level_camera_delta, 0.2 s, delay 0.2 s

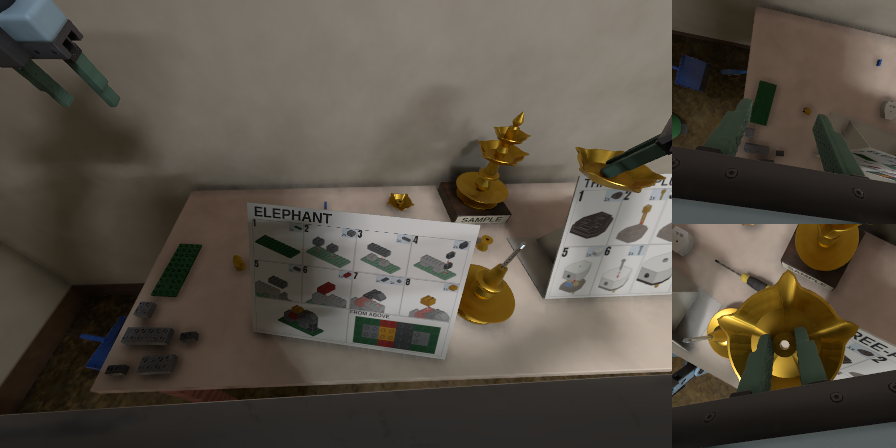R 488 267 370, -26 91 31, 75 -1 66, 23. L -386 165 407, 0 95 31, 100 0 -1, 64. Base. Head -3 49. Camera 597, 0 75 66, 100 0 0

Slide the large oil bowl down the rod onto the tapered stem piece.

R447551474499474500477 L500500500 B500500500 E499500
